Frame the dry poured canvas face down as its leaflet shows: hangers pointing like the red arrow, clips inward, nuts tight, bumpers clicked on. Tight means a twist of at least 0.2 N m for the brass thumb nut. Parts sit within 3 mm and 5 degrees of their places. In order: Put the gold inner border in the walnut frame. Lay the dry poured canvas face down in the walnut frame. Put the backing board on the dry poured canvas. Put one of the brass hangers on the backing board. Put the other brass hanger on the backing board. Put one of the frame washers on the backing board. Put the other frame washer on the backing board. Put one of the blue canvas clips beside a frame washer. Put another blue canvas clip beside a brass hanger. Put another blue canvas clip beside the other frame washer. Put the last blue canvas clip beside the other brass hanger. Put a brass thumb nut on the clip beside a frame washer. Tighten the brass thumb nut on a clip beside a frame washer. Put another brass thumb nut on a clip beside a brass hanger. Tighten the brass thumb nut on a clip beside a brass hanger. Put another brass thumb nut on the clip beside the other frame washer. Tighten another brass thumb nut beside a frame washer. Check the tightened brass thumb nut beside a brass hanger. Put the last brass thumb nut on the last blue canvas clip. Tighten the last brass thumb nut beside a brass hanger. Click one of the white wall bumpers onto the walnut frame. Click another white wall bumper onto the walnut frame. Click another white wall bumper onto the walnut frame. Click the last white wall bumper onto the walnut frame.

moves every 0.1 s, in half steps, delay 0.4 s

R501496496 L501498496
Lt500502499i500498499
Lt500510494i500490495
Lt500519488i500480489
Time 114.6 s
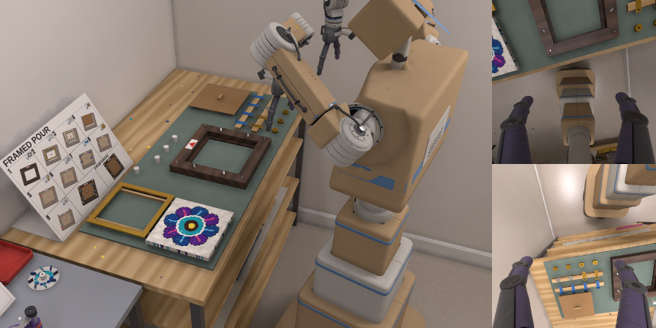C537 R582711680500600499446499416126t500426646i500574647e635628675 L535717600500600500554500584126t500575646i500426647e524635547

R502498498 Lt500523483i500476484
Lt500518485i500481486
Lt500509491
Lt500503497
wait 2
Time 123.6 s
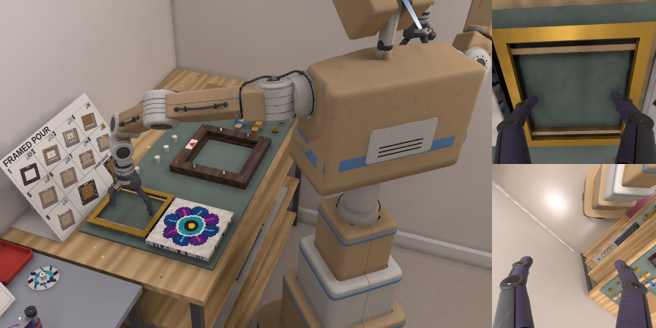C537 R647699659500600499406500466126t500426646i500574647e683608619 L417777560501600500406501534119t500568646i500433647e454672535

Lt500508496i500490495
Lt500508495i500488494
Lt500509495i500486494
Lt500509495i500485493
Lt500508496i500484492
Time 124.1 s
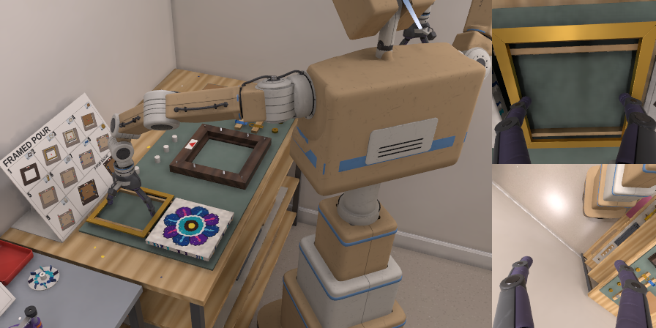C537 R647699659500600499406500466126t500426646i500574647e683608619 L417777560500600500406500534126t500579643i500425645e454673535

Lt500507496i500483490
Lt500506497i500482490
Lt500506497i500481489
Lt500507497i500481489
Lt500506498
Lt500506498i500481488
Lt500506498i500481488
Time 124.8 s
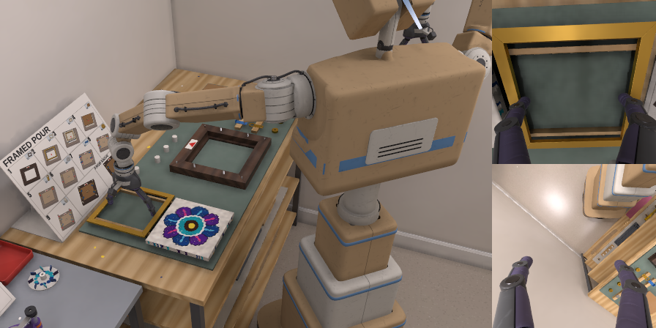C537 R647699659500600499406500466126t500426646i500574647e683608619 L417778560500600500406500534126t500576643i500422644e454673535

Lt500506498i500481488
Lt500506498i500481488
Lt500506498i500481488
Li500481488
hold
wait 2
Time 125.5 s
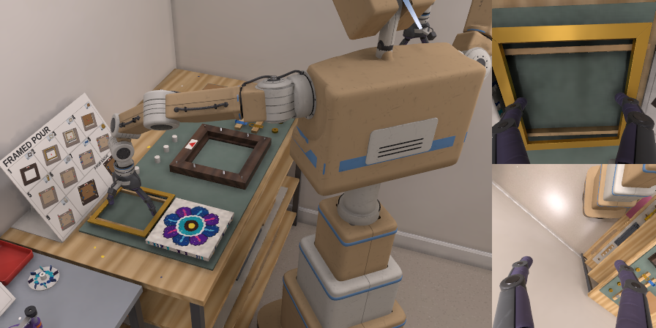C537 R647699659500600499406500466126t500426646i500574647e682608619 L416777560500600501406499534126t500572645i500417641e454672535

hold
Lt500510496i500484490
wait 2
Lt500511496
Li500485490
hold
Lt500512495
Li500485490
hold
Lt500512495i500485490
hold
Li500485490
hold
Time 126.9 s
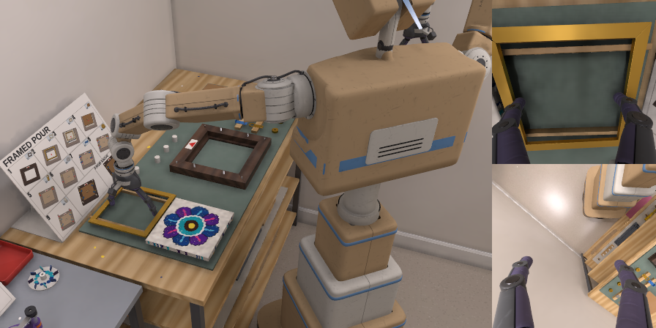C537 R647699659500600499406500466126t500426646i500574647e682608619 L416778560500600500406500534126t500571645i500417641e454673535

hold
hold
hold
hold
Li500485491
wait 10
L504492499
L504468499
L507440505
L530426528
L556432554
L575454576
L585478587t500512495
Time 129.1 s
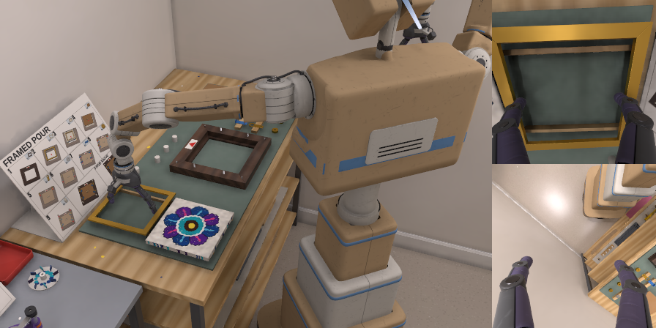C537 R647699659500600499406500466126t500426646i500574647e683608619 L417771560500600500406500534126t500572645i500417641e453668532

L588492590e507496562
L588496592
L588496590
L590496590
L590496590
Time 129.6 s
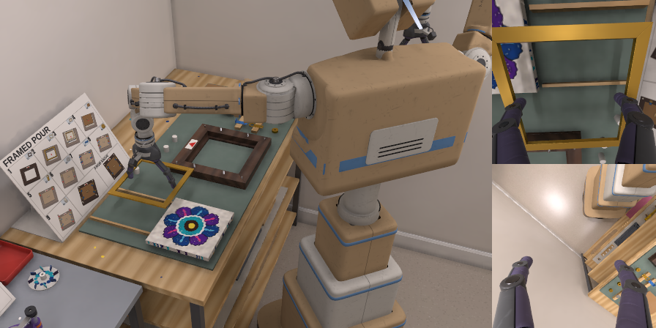C537 R647699659500600499406500466126t500426646i500574647e682608619 L436762580500600500406500534126t500572645i500417641e453663537

L588496592
L588496592
L588498588
L588500590t500511495
L583502585i500484490
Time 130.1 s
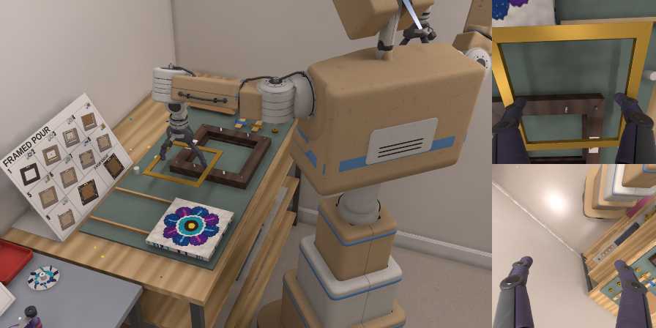C537 R647699659500600500406500466126t500426646i500574647e683608618 L459762605500600500406500534126t500572645i500417641e460665558

L569510569
L549520549
L526524525t500511496i500485490
L510522508
L502514498
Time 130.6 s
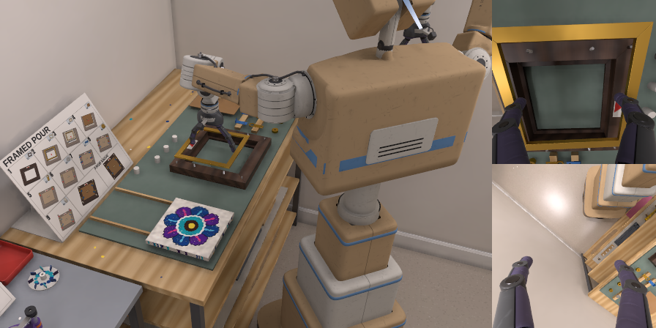C537 R648699659500600499406500466126t500426646i500574647e683608618 L481763628500600500406500534126t500571644i500417641e477669580

L499506496
Lt500510496
hold
hold
hold
